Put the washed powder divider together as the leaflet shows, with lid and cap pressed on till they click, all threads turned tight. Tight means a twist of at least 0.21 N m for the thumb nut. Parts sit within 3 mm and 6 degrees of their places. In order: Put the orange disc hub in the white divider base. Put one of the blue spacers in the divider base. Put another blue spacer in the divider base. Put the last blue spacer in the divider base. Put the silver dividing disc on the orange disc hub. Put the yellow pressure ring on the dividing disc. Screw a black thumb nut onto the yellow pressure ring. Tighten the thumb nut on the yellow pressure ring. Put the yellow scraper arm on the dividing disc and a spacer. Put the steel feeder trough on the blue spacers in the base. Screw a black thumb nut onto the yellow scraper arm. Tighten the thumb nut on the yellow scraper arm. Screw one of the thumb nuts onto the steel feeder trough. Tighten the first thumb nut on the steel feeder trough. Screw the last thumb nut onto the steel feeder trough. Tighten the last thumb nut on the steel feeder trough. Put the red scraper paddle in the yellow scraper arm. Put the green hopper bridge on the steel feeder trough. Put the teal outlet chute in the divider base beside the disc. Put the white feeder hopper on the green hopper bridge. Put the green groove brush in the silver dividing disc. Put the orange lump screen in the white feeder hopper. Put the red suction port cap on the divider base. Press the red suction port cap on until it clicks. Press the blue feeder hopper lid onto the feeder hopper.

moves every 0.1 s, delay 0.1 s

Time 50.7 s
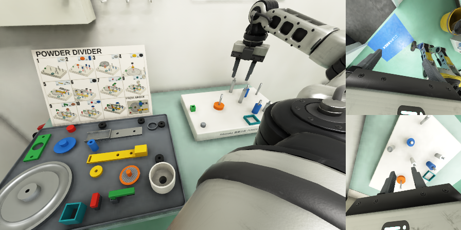C542 R565566380500600500582500443043e596528317 L393560179500600500568500573110e434520122 E453542

R450504479500502500500
R451505479500503501500
R451506479499503501500
R452506479499503500500
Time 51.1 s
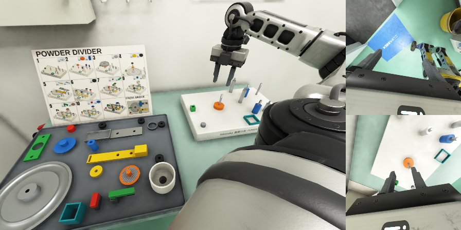C542 R544568370500600500580500439043e592529321 L393560179500600500568500573110e434520122 E453542

R452507479500503500500
R451507479500502501500
R451507479500502501500
R452507479499503500500
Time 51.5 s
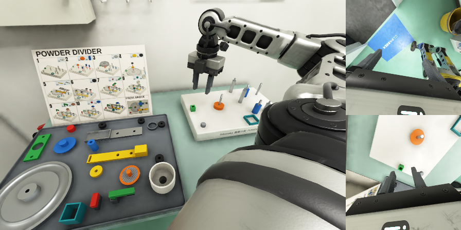C542 R522571361500600500577500437043e583531330 L393560179500600500568500573110e434520122 E453542

R452507480499503500500
R451506480500503501500e466506522
R452506479500503501500e462505520
R452507479500502500500e458506519
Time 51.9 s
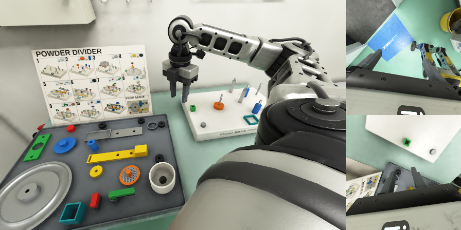C542 R501574352500600500574500433043e568535340 L393560179500600500568500573110e434521122 E453542

R451507479500502500500
R451506479500503501500
R452506479500503501500
R452507479500503500500
